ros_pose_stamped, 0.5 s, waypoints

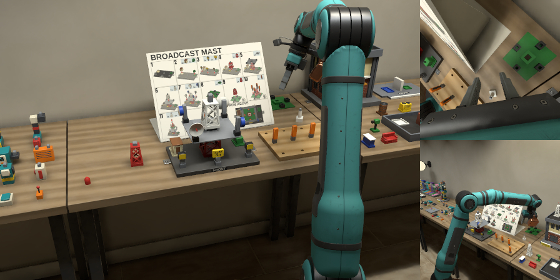R 802 -133 119, -5 36 -93, 86 -46 -22, 43. Camera -605 434 707, 86 -18 -48, -21 -98 0
pose: {position: {x: 0.8021, y: -0.1329, z: 0.1190}, orientation: {x: -0.850, y: -0.493, z: -0.069, w: 0.171}}
gripper: {position: 0.0428}

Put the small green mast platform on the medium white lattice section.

pose: {position: {x: 0.8897, y: -0.1484, z: 0.0470}, orientation: {x: -0.718, y: -0.695, z: 0.000, w: 0.023}}
